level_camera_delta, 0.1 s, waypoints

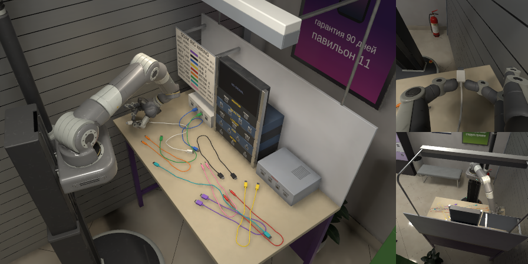R -356 1274 1433, -77 62 -15, -28 -12 95, 12, tips 0 -20 158, 30 104 173, 0 15 160, -30 106 171. Camera 1338, 0 69 73, 100 0 0

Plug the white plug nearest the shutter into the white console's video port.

R490458505496523511488t500509496i500504497m500487493r500496503
